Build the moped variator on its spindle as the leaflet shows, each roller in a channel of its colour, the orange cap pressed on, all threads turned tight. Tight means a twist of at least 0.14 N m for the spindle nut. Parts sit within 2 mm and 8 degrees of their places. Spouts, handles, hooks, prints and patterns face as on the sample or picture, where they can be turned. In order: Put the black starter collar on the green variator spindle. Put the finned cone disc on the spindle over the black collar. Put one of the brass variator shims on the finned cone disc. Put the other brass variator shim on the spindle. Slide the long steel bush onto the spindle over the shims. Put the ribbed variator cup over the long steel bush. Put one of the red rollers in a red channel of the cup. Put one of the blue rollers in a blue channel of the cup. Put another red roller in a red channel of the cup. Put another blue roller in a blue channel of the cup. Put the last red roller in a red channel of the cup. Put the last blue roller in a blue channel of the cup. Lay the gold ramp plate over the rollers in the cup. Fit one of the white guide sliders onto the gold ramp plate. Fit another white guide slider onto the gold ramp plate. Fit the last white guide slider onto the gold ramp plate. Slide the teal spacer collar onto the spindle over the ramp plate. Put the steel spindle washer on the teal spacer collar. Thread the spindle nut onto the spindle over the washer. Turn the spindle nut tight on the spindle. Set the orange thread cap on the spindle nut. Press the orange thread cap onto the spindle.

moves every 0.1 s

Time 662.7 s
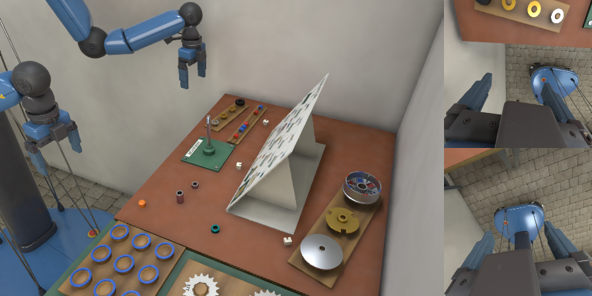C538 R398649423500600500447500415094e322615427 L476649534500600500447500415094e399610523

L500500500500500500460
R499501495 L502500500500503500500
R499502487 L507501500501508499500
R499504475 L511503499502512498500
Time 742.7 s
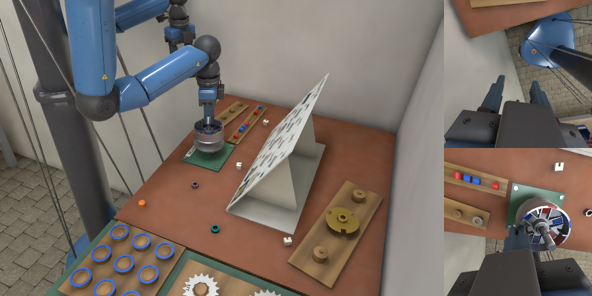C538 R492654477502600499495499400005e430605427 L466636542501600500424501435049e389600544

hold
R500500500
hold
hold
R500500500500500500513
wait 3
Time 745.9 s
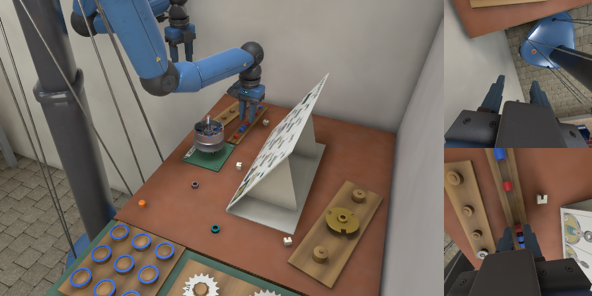C538 R523668504500600500587500451024e461603453 L466636543501600500424501435049e389600544

hold
R500503500
R500507500
R501508500
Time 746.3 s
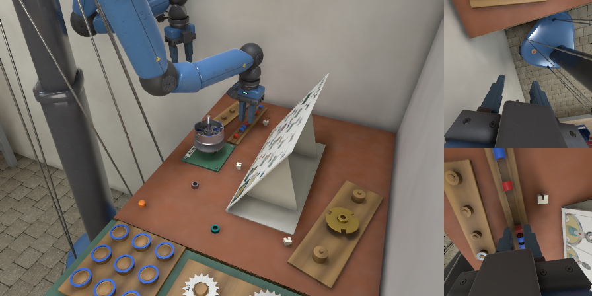C538 R523670503500600500587500450024e461603453 L466636543502600500424501435049e389600544

R501507500500499500500
R500504500
hold
hold
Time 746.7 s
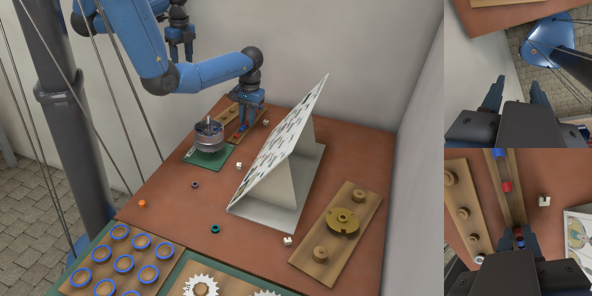C538 R523672504500600500587500451024e462603453 L466636543502600500424501435049e389600544

R500500500500500500497
hold
hold
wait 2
R500500500500500500497
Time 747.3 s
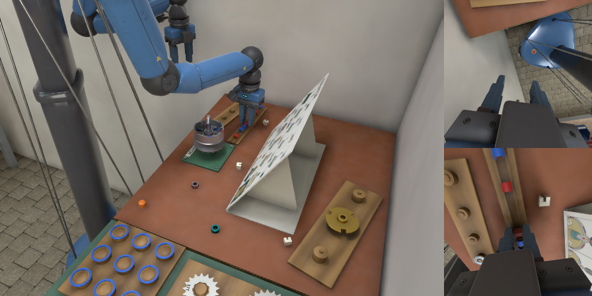C538 R523672504500600500587500451018e462603453 L466636543501600500424501435049e389600544

hold
R499499500500500500497
hold
R500500500500500500497
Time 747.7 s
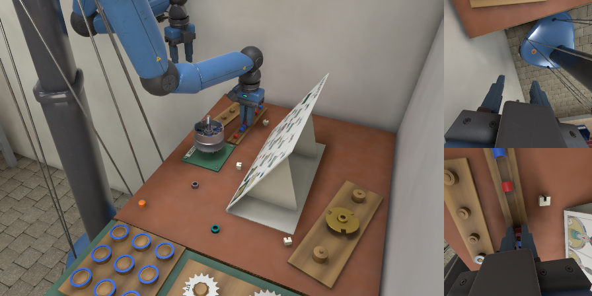C538 R523672504500600500587500451013e461603453 L466636543501600500424501435049e389600544

hold
R500500500500500500497
hold
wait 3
R500491500500500500497
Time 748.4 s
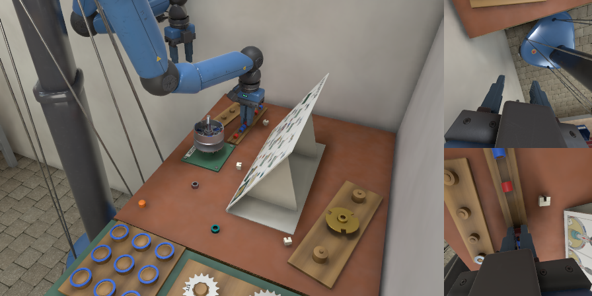C538 R523671504500600500587500451012e462603453 L466636543501600500424501435049e389600544

R498482498500501500500
R492473493500502500500
R484466487500504500500
R476464480500507500500
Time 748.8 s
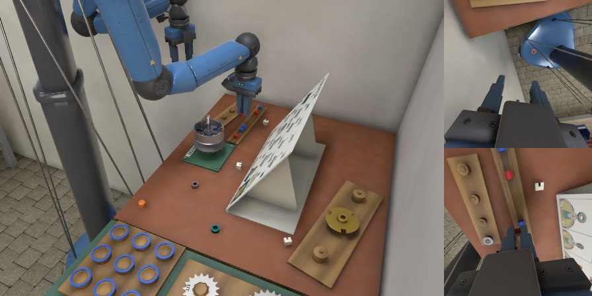C538 R518658500501600500585500447012e457604450 L466636543501600500424501435049e389600544

R469465476499508500500
R464469473499508500500
R462475472499509500500
R459482470499509500500
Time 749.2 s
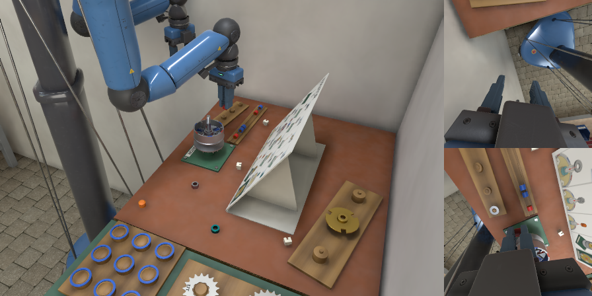C538 R502645488501600499577498436012e445606439 L466636542501600500424501435049e389600544

R457488469499509500500
R456492468499509500500
R459496467499509500500
R471502462500510500500
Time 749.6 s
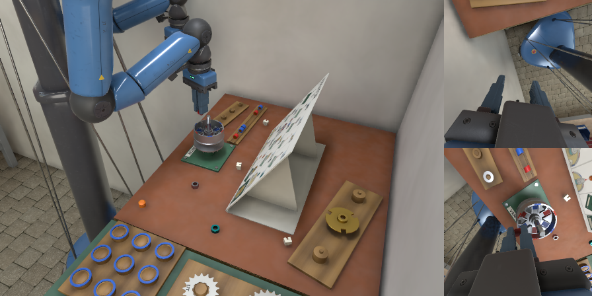C538 R484643473502600498568497426012e428604424 L466636543501600500424501435049e389600544

R485507460500511500500
R499509469499508500500
R508508481499504500500
R508504492
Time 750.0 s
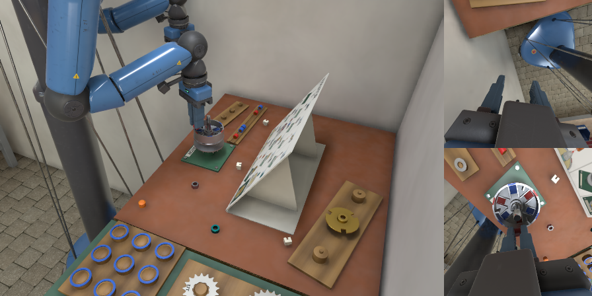C538 R484646461502600498560497420012e416601421 L466636542502600500424501435049e389600544

hold
hold
hold
R502504502499501499500
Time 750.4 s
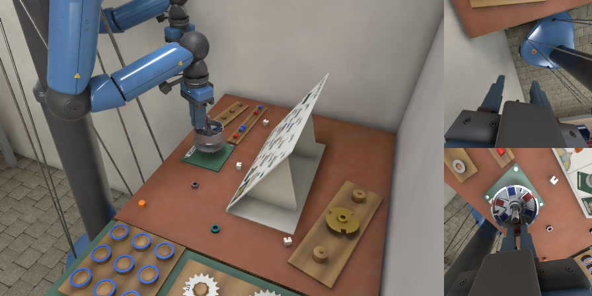C538 R485646461502600497560497420012e416601422 L466636543502600500424501435049e389600544

R505508505498500499500
R506509506
R506509504499500499500
R503508502
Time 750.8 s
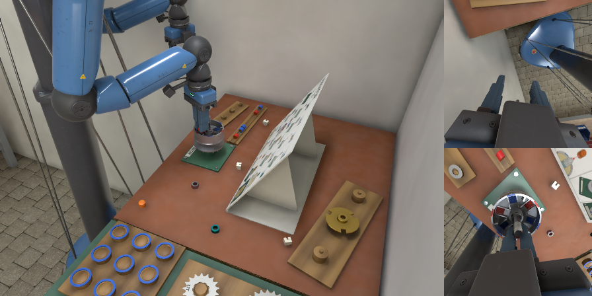C538 R487651463503600495560494420012e419602422 L466636543501600500424501435049e389600544

R501506501
R500504499
R500502498500499500500
R500501499500498500500
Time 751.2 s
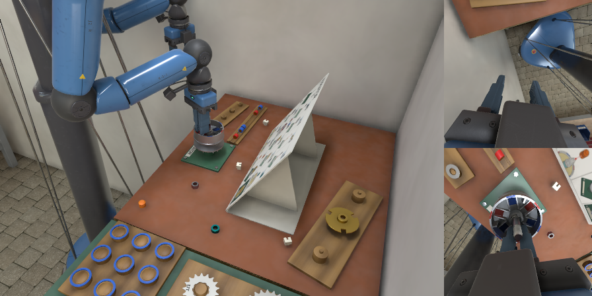C538 R487652463503600495560494421012e419602422 L466636542502600500424501435049e389600544

R500501500500497500500
R500501499500497500500
R500501499500497500500
R501501499500497500500
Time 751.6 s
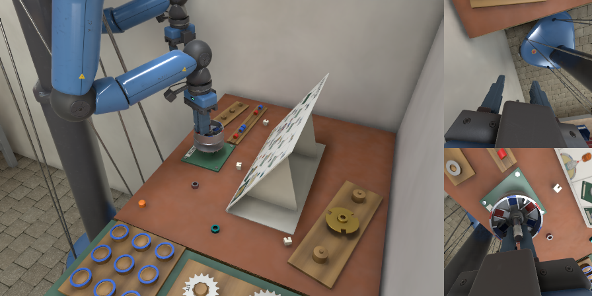C538 R487653463504600495564494423012e418602422 L466636543501600500424501435049e389600544

R501501500500497500500
R500503500
R500503500
R500502500
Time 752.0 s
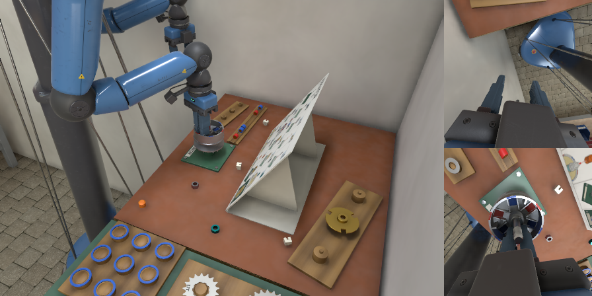C538 R487654463504600495566494425012e418602422 L466636542501600500424501435049e389600544

hold
hold
R500500500500500500503
hold
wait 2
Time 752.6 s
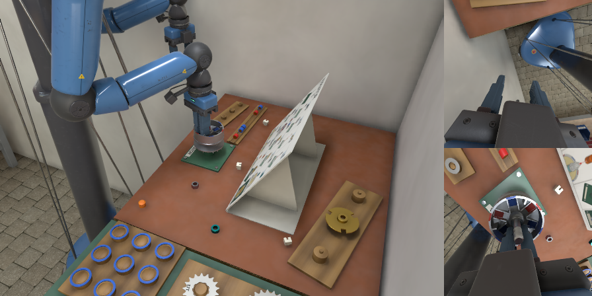C538 R487654463504600496566494425015e418602422 L466636543502600500424501435049e389600544

R500499500
hold
hold
R500500500500500500496
hold
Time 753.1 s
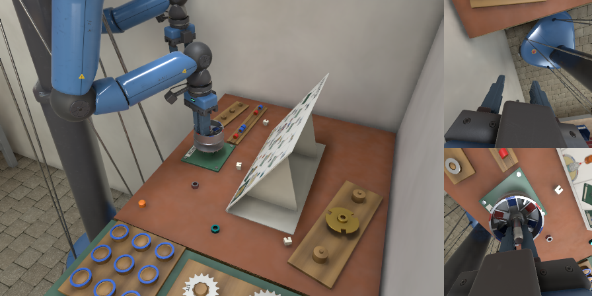C538 R487654463504600495566494425015e418602422 L466636542502600500424501435049e389600544

hold
hold
hold
hold
R500498500
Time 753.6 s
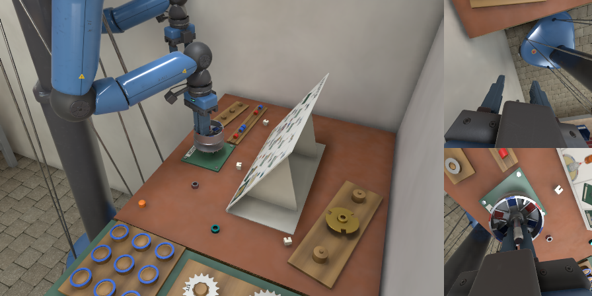C538 R487654463504600495566494425011e418602422 L466636542502600500424501435049e389600544

R500494500
R500489500500500500503
R497484498501500500500
R496483493502499501517
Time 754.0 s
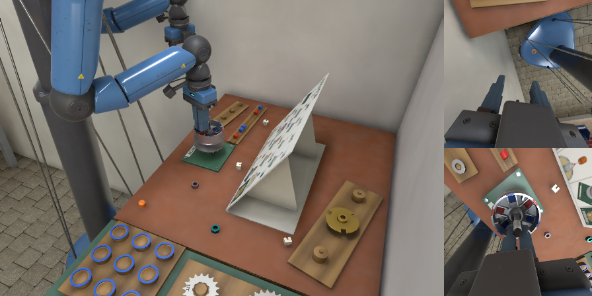C538 R487648462503600497566495425013e418602422 L466636543501600500424501435049e389600544

R500485479502498502500
R508488468501496502500
R522491476501494501500
R535492493500492501500
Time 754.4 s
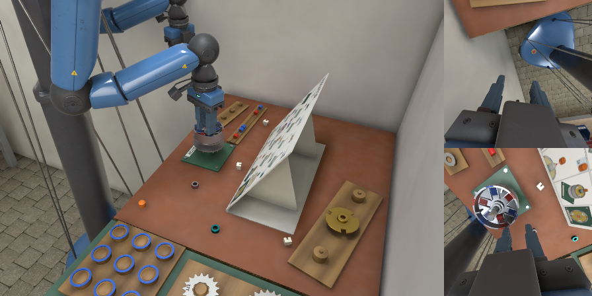C538 R493643452501600499571499430028e416602429 L466635542502600500424501435049e389600544

R539492515500492500500
R536493533500493499500
R531500541500493500500
R527508543500494501500
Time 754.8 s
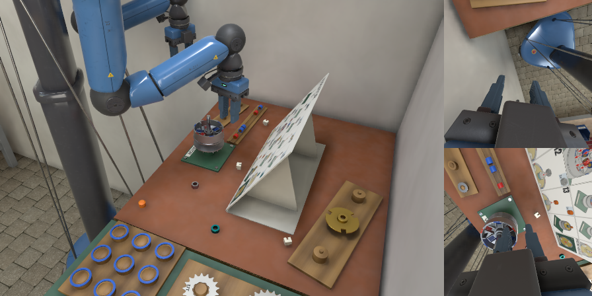C538 R508642467501600499579499438028e435606435 L466636542501600500424501435049e389600544

R521518542500494501500
R517526540500494500500
R515531539501494500500
R513534537501494500500
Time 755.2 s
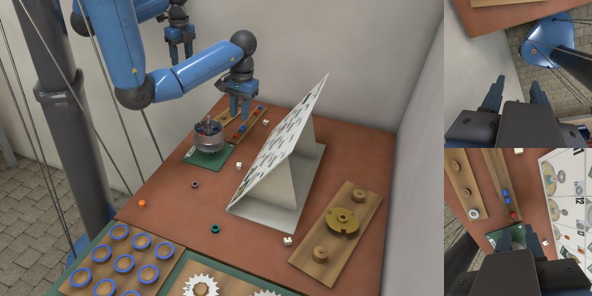C538 R516654484500600499584499446028e448606441 L466636543502600500424501435049e389600544

R511536536501494500500
R510534534501495500500
R508525525501496500500
R505516516
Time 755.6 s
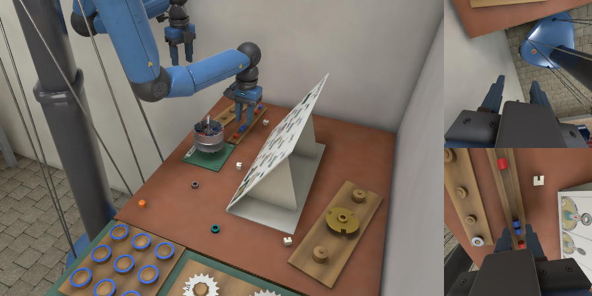C538 R520667497500600499588500452028e456605448 L466636543501600500424501435049e389600544

R502508508501499499500
hold
R499500499
hold
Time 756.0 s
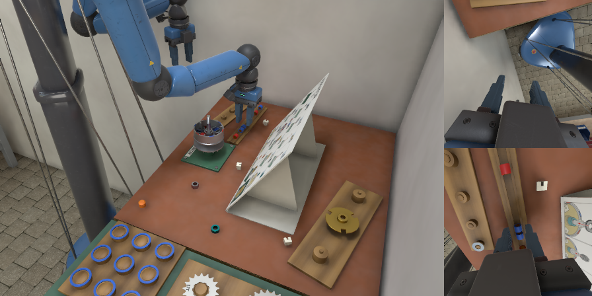C538 R520668498500600500588500453028e457604449 L466636542502600500424501435049e389600544

R500500500500501500500
R500500500500505500500
R500500500500510500500
R500500500500515500500
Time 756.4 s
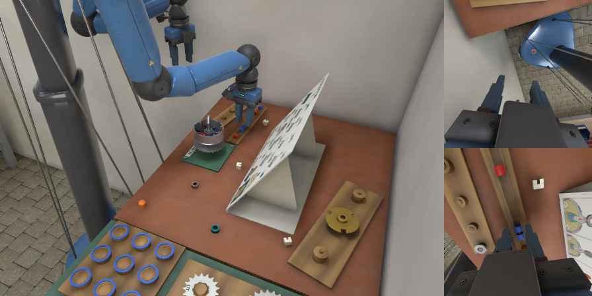C538 R520668499500600500582500443028e457604449 L466636543501600500424501435049e389600544

R500500500500517500500
R500500500500518500500
R500500500500519500500
R500500500500519500500
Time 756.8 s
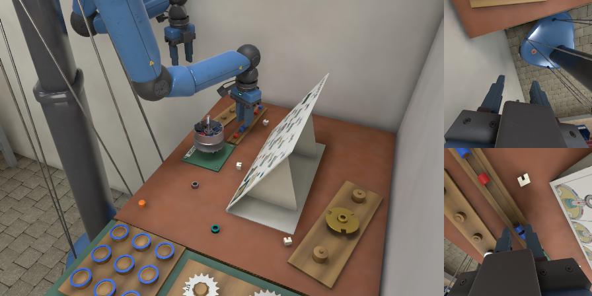C538 R520668498500600500563500422028e457604449 L466636542502600500424501435049e389600544

R500500500500519500500
R500500500500518500500
R500500500500518500500
R500501500500519500500
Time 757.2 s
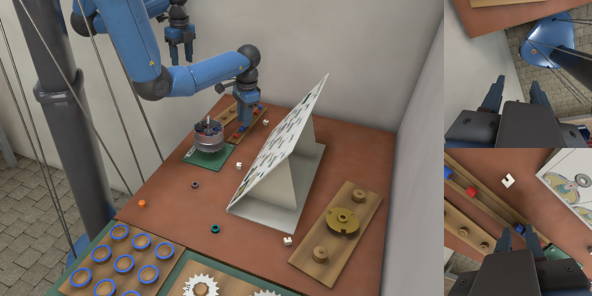C538 R520668499500600500538500408028e457604449 L466636543501600500424501435049e389600544

R500501500500519500500
R500500500500518500500
R500500500500518500500
R500500500500518500500
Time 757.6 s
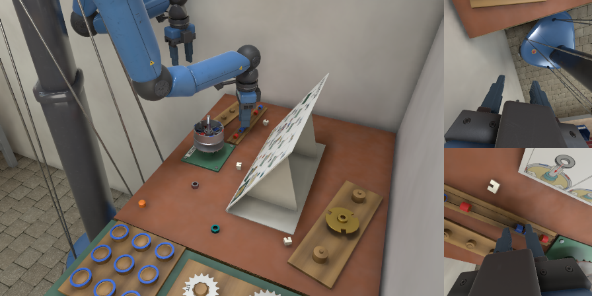C538 R521669499500600500510500401028e457604449 L466636543502600500424501435049e389600544

R500500500500518500500
R500500500500519500500
R500500500500519500500
R500500501500518500500
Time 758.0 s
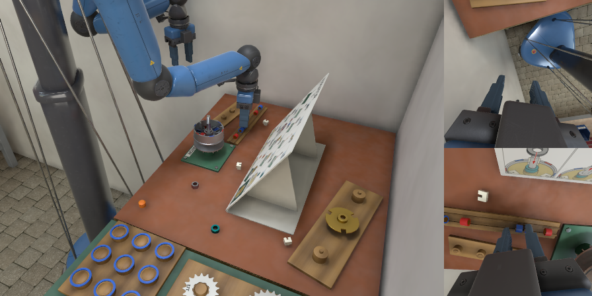C538 R521669499500600500481500402028e458604450 L466636543502600500424501435049e389600544

R500500501500518500500
R500501500500518500500
R500501500500519500500
R500500500500519500500
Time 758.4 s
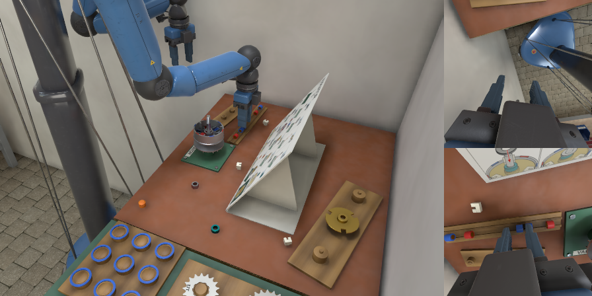C538 R521669499500600500454500411028e458604450 L466636543501600500424501435049e389600544

R500500500500518500500
R500500500500518500500
R500500500500518500500
R500500500500519500500
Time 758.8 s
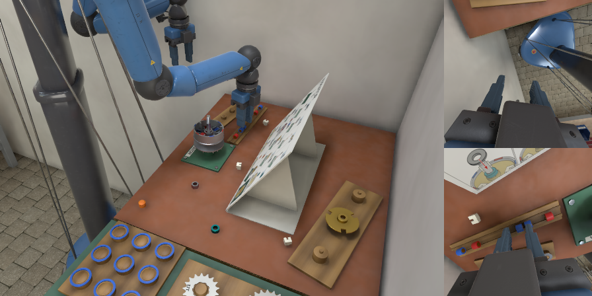C538 R521669499500600500431500428028e458604450 L466636543502600500424501435049e389600544

R500500500500519500500
R500500500500518500500
R500500500500518500500
R500500500500518500500
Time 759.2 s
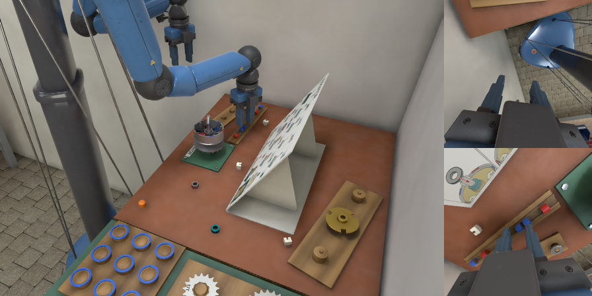C538 R521669499500600500413499450028e458604450 L466636543501600500424501435049e389600544

R500500500500518500500
R500500500500519499500
R500501500500519499500
R499501500500518500500
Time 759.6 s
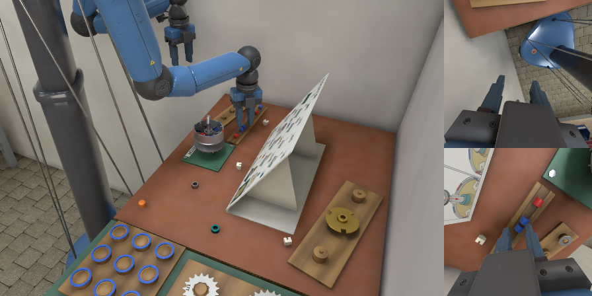C538 R521670499500600500403500477028e458604450 L466636543501600500424501435049e389600544

R500500500500518500500
R500500500500519500500
R500500500500519500500
R500500500500518500500
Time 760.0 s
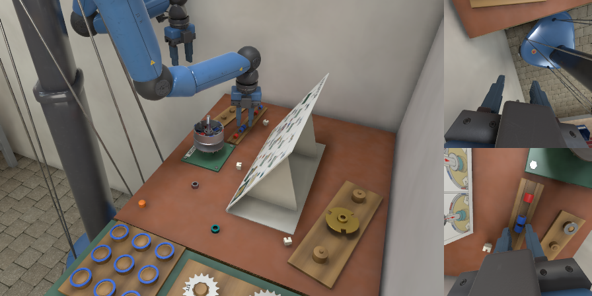C538 R521670499500600500400500506028e458604450 L466636543501600500424501435049e389600544

R500500501500518500500
R500500501500519500500
R500500500500518500500
R500501500500518500500
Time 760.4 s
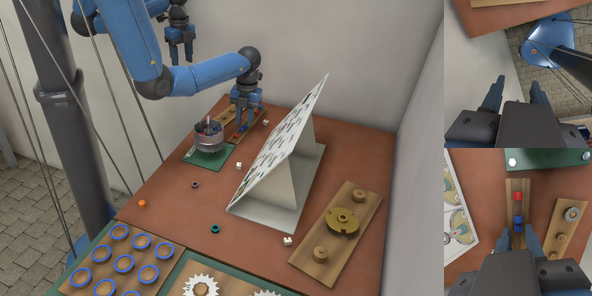C538 R521670499500600500406500534028e458604450 L466636543502600500424501435049e389600544

R500503500500517500500
R500507500500511500500
R499510499500505500500
R499507499
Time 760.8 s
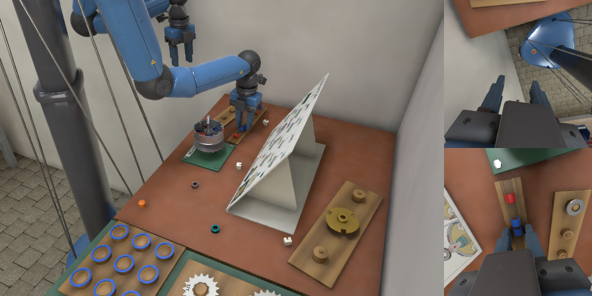C538 R521673499500600500412500547028e458604450 L466636543501600500424501435049e389600544

R500503500
hold
R500499500500500500496
hold
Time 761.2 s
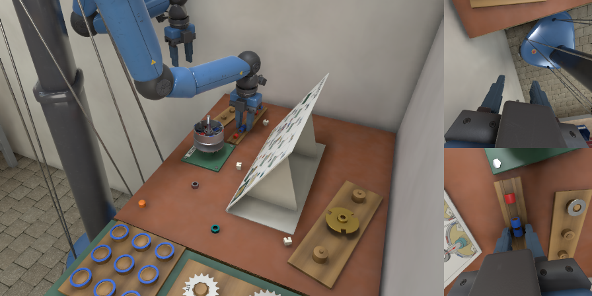C538 R521673499500600500412500547028e458604450 L466636543502600500424501435049e389600544

hold
R500500500500500500496
hold
R500500500500500500496
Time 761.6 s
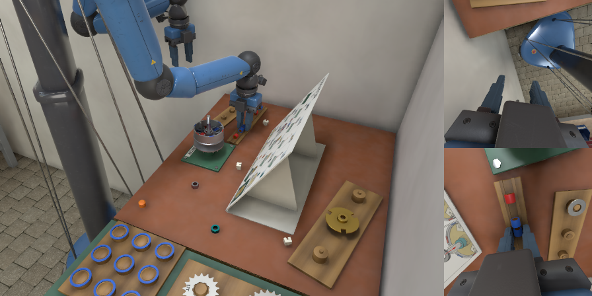C538 R521673499500600500412500547016e458604450 L466636543501600500424501435049e389600544

hold
R500500500500500500496
hold
R500500500500500500496
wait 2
R502498505
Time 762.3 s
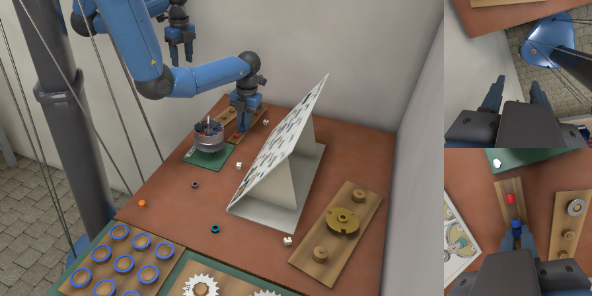C538 R521673499500600500412500547015e458604450 L466636543502600500424501435049e389600544

R505497510
R506499511
R505501509
R502501505
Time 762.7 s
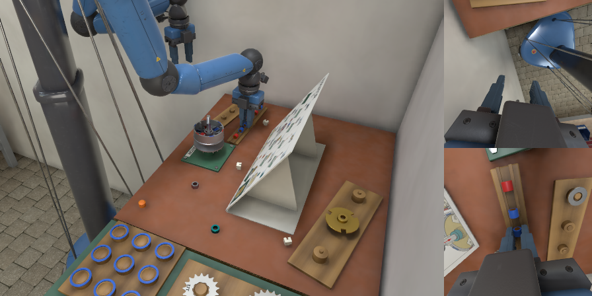C538 R523673503500600499412500547015e462603453 L466636543501600500424501435049e389600544

R501500502
hold
hold
R500500500500500500510
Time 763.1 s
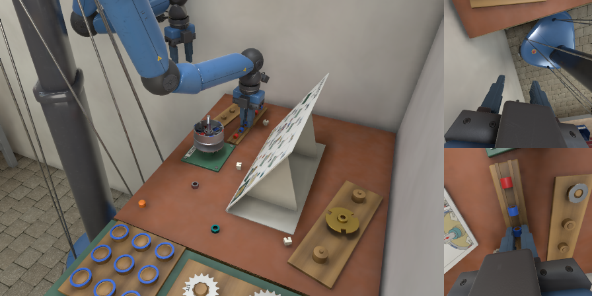C538 R523673504500600500412500547015e462603454 L466636542502600500424501435049e389600544

R500500500500500500509
hold
hold
hold
